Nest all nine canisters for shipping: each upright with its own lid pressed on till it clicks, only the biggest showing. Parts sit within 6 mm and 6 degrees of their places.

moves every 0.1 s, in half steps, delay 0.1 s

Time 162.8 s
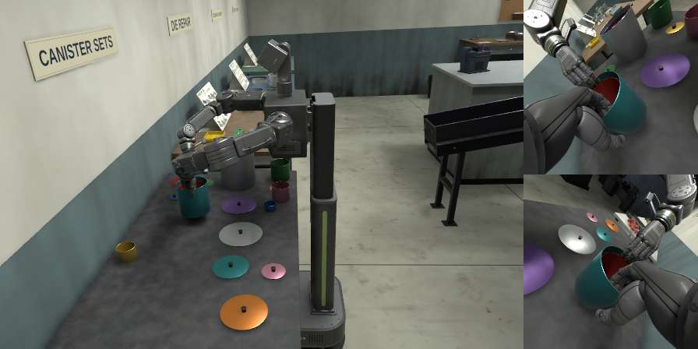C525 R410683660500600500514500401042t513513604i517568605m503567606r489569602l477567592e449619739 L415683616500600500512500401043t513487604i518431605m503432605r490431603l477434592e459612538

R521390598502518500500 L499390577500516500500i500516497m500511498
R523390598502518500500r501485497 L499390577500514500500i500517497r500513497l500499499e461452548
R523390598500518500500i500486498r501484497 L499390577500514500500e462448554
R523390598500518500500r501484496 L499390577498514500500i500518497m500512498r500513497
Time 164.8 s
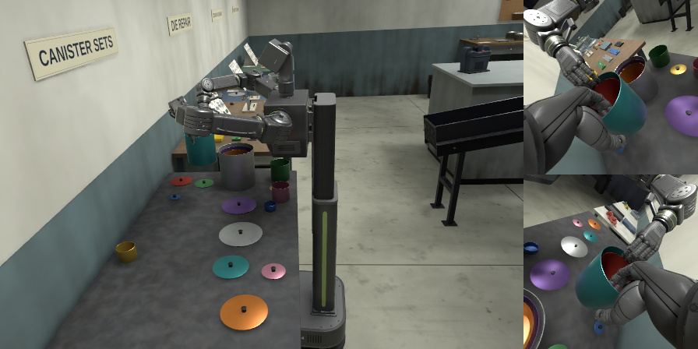C525 R425641703500600500484500401040t513513604i518567605m503566605r490567602l477568592e487600769 L417641660500600501482501402041t513487604i517433605m503434605r490434602l477432592e439594569

B483498424
Lr500515497l500500499 B483498422
B483498424
Rr500481495 Li500522495 B484499429
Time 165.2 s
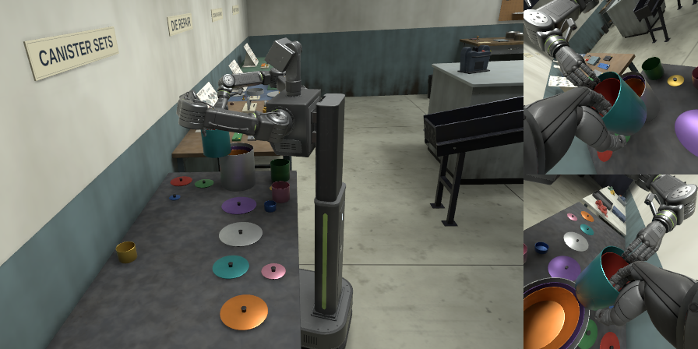C525 R446641724500600500464500407040t513513604i518566605m503566605r490567602l477568592e520600776 L430641684500600500462501408041t513487604i517433605m503434605r489434602l477433592e431594590

B486499438
Ri500482496 Ll500500501 B489499450
B492499463
Rm501489498r501480495 B495499478
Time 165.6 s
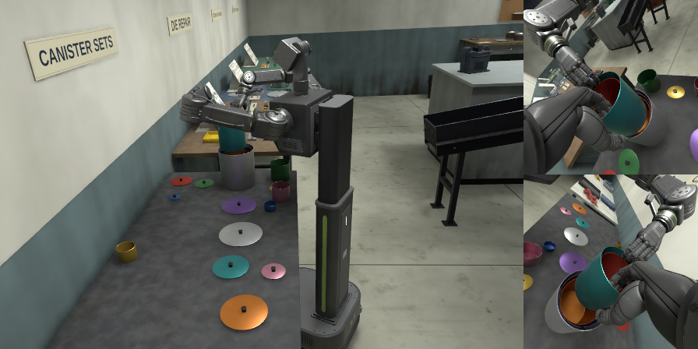C525 R467641737500600500448500415040t513513604i518566605m503566605r489567602l477568592e548601775 L443641701500600500446500416040t513487604i517434605m503435605r489434602l477432591e428594608

Ri500482497 Lm501511497
Li500523495r501515497
Ri500481497
hold
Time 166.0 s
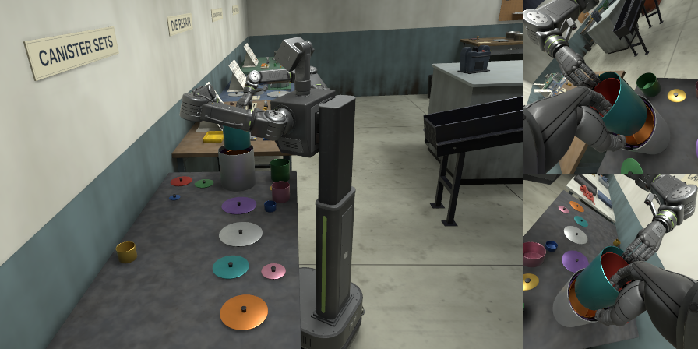C525 R471641740500600500445500417040t513513604i518566605m504565606r489566602l477568592e554601774 L447641704501600500443500418040t513487604i517434605m504435605r489434602l477432592e428594612

Rm500489497 Li500523495
Lm500510497
Ri500482496
Lm499510497
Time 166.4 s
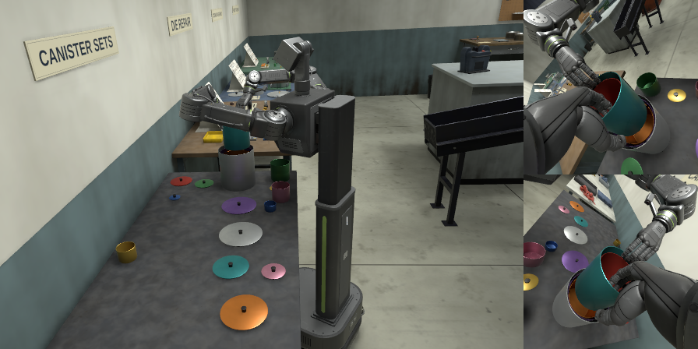C525 R471641740500600500445500417040t513513604i518566606m503565606r489566602l477568592e554600774 L446641704501600500443501418040t513487604i518434606m504435605r490434602l477432592e428594612

Rr501480495 Li499523494l500499500
Ri500482495
Rm501490496 Lr500515496
Li500524494
Lm501510498
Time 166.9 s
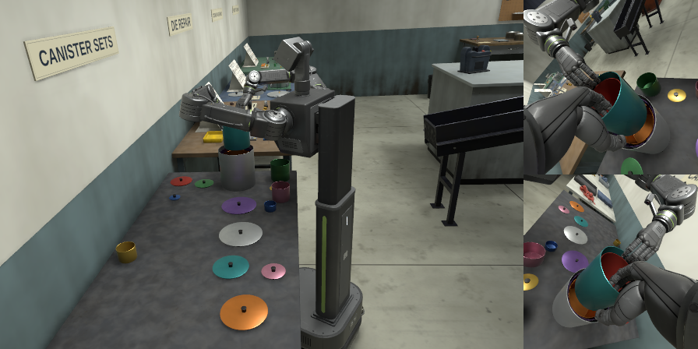C525 R471641740500600500445500417039t513513604i518566605m504565605r490566602l477568592e554600774 L446641704501600500443501418040t513487604i517434606m503434605r490434602l477432592e428594612

R502498498500500500500i499482496m500491497r501481495 L502498498500500500500l500501500
R504498499 L499498494
R507498505 L494498487i500523493r500514496
R510496513m499494498 L487496480r500511497
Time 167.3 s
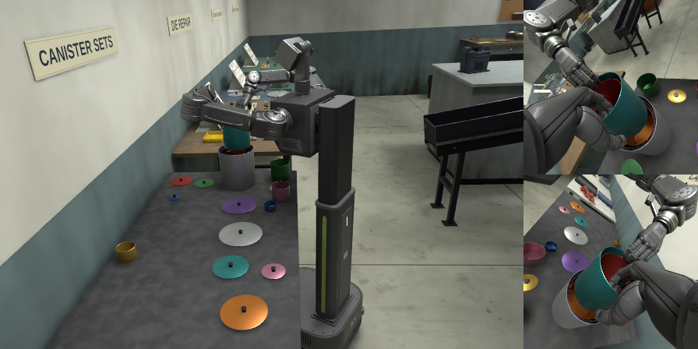C525 R470642739500600499445500416037t513513604i518563605m504563604r490563602l477568592e554601774 L447641705501600500442501418037t513487604i518437605m504438605r490437601l477432592e428594613

Ri500485497m499494499r500485496 Li499520494m500506498r500510497
Rm500494499 Li499520494m500506498
Rm500493499 Lr500511498
Lm500507498
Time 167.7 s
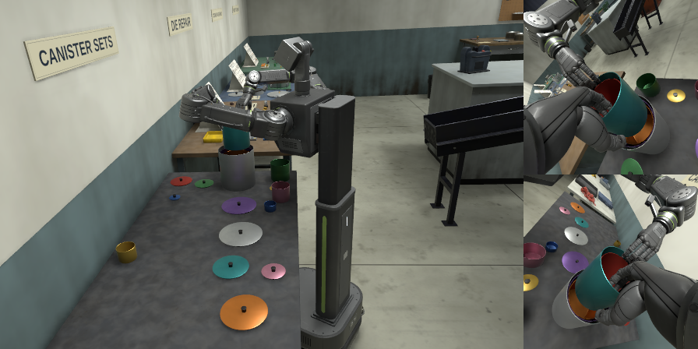C525 R471641739500600499446499416040t513513604i518566605m503565605r490566602l477568592e554601774 L446641704501600501442501419040t513487604i518434605m504435605r490435602l477432592e428594612

hold
R508498511r500483495 L492500487
R500504516 L485506492
R493514523 L478514499
R493530523i499482496 L478530501i499523494
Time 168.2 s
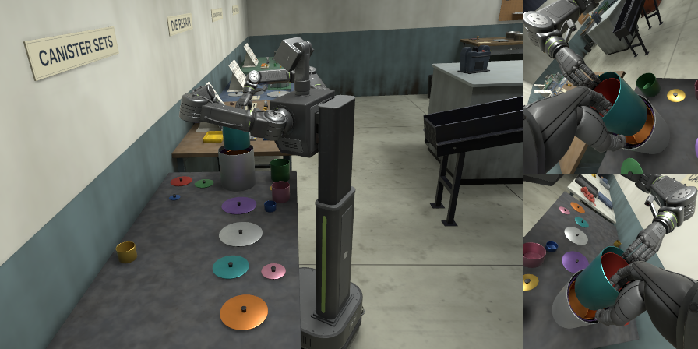C525 R471641739500600499446499416040t513513604i518566605m503566605r490567602l477568592e554601774 L446641704501600501442501419041t513487604i518433605m503434605r489434602l477432592e427595612

R499544520 L481544497
R504552516 L489554492i499524494e494524501
R508556511 L492556489m500508498e495520495
R509552509 L494552487
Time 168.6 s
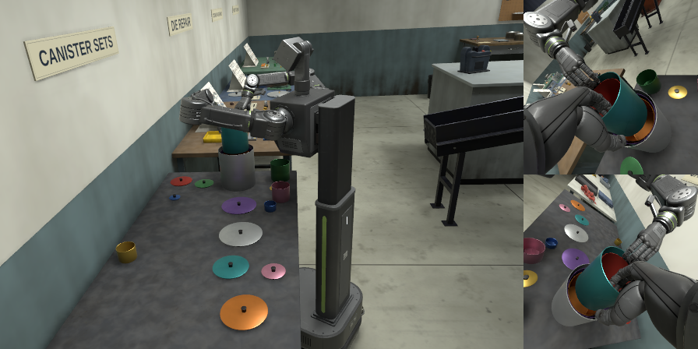C525 R469648741500600499446499416040t513513604i517566605m503566605r489567602l477568592e552604775 L444647706501600500442501419041t513487604i517433605m503434605r489434602l477432592e427598614

R509550509m501492498 L494550487
R509556509i501481496e507518503 L494556487500498502500
R509566509502504502500e500520502 L494568485i501525494
R509578507504504501500r501482495 L494580485502498502500
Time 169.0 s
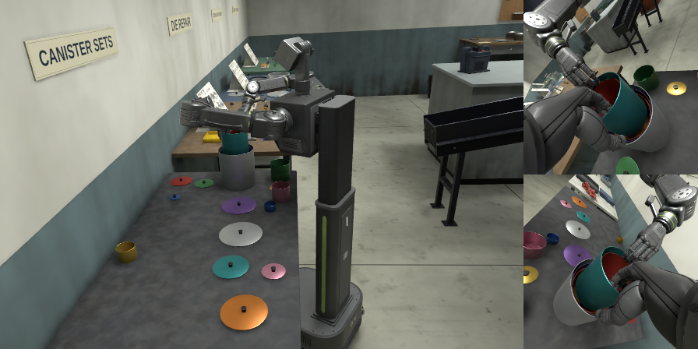C525 R469656741500600499446499416040t513513604i517566605m503566605r489566602l477568592e552607775 L444656705501600501442501419041t513487604i517433605m503434605r489434602l477432592e426601614

R509588507 L494590485
R509592507504502501500 L496596484502498502500i500525494e494548501
R509596509504502501500i499481495r500482494 L496598484e496544501
R509596509 L494598485e497546507
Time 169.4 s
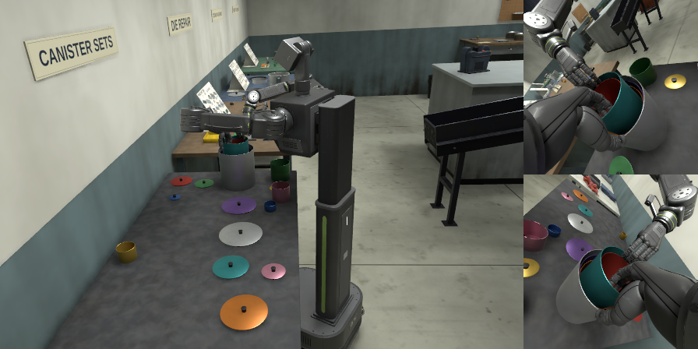C525 R469670741500600500445500416040t513513604i518566605m504566605r490566602l477568592e551611775 L444670705501600502442502418041t513487604i518434605m503434605r489434602l477432592e425608615

R509596509 L494596485i499525494e497550507
R510584511 L492586485i499526494r500513497e499544508
R510572511i500481496 L494574485e501540504
R510554511m500493499r500483495 L494556485501500504500
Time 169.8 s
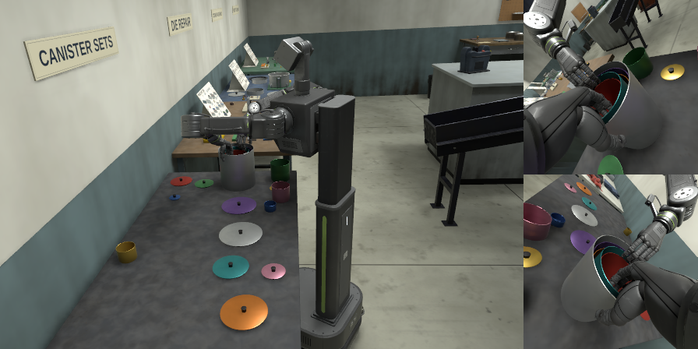C525 R469685740499600501446500416039t513513604i517566605m504565605r489566602l477568592e549618775 L444685705501600502442502418041t513487604i518434606m503434605r489434602l477433592e425615617

R510538511 L494540485i499526493
R510522511 L492524487
Rr501482496
hold
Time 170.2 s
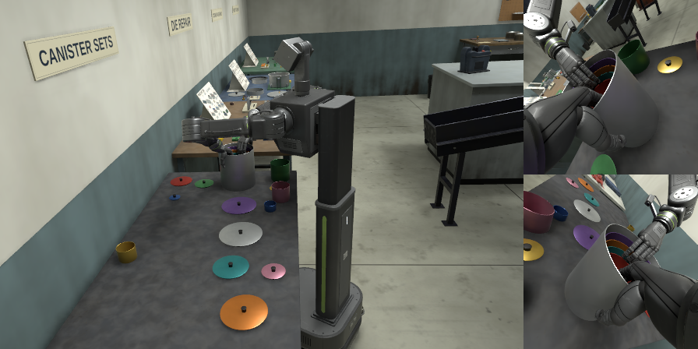C525 R469692740499600501446500416040t513513604i517566605m503566605r489566602l477568592e548621775 L444693705500600503442502419041t513487604i518434606m503434605r489434602l477433592e425619618

L492502485498498500500i499526492
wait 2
R505500507t500495500i501486497m500499499r501487497l500505500 L494502489t500505500i500521494m500502499r501508498l500496500
R503500504t500489500i501492500m500506500r500493499l500507500 L497502492t500511500i500515497m501495499r501502499l499489498
R502500502i501495500m500508500r500496499l500507500 L499502496i501513498m501493500r501499500l500488498
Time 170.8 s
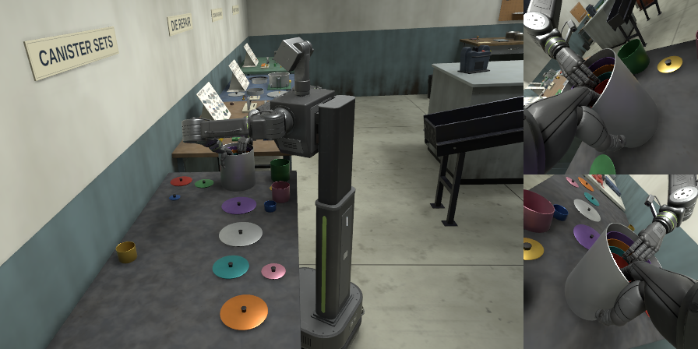C525 R469693740499600501445500416041t513512604i517566605m503566605r489566602l477569592e548622775 L444693705500600503442502419041t513488604i517434605m503434605r489434602l477432592e425619618

R500500498i500496500m500509500r500497500 L500500498i501511499m501492500r500497500l500493499
R499500496i500498500r500499500l500503499 L502500500i501509499m500493500r500496500
R499498496i500499500r500501500 L502498498i500507500m499495500r499494500
R500484498i500502500m500502500r499503500 L502484498i500504500r500493500
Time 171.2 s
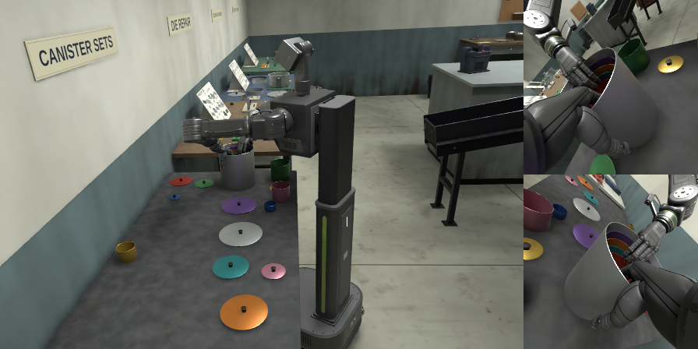C525 R469693740499600502445501417056t513503604i518567606m503575605r490567602l477576591e547622775 L444693705500600503443502418055t512498604i518435605m504426605r490431602l477421590e425619619

R502464498i500503500r499504500e502480502 L499464496i500501500r500494500l500501500
R502432498i500505500r499505500e507464503 L499432496i500499500
R501408496i500506500r500506500 L501408496i500496500
R504396499i500506500 L499396494i500492500
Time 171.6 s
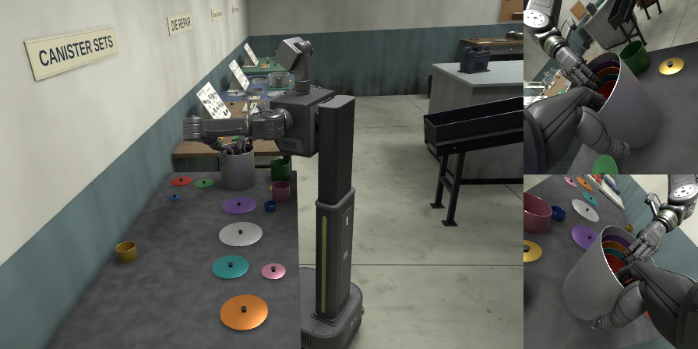C525 R469688740499600502444501417058t513502604i518570606m503577605r489572602l477578591e548619775 L444689705500600502443502418056t513498604i518435606m503423605r490424602l477422590e425616618

R507396505r501503500 L497398490i500490500e502448475
R520410525 L484410472
R530426542i499501500r500501500e543478504 L473426455
R536444549e545484503 L468444448
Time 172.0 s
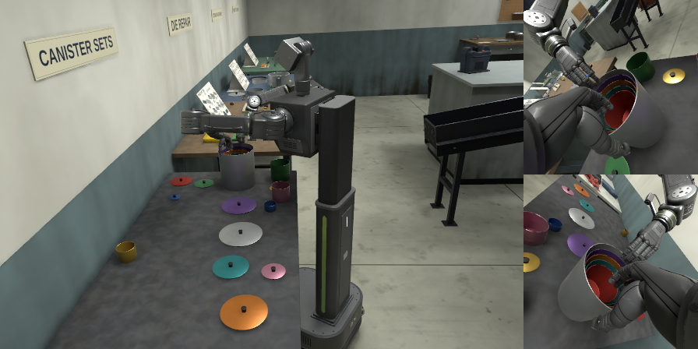C525 R469672741499600502444501417061t513502604i518576606m503577605r490576602l477578591e552612776 L443673704499600503443502418061t513498604i518425606m503423605r490423602l477422590e425608614

R533458544e539488502 L471458452
R522474527e522492501 L481476468
L489488483
hold
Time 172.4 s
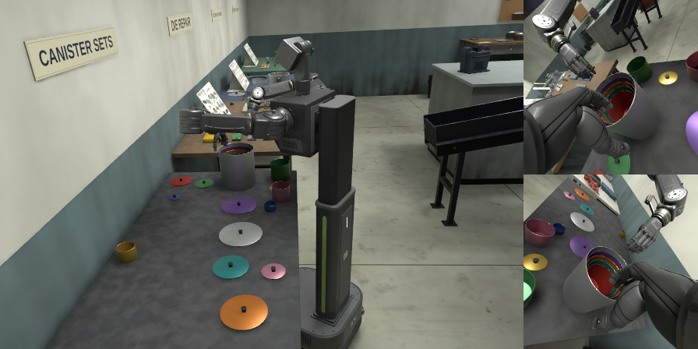C525 R475664749499600502444501417062t513502604i517576606m503577605r489577602l477578591e559610776 L439665696499600503443502418062t513498604i518424606m503423605r490423602l477422590e426605605

hold
L502498498
hold
hold
hold
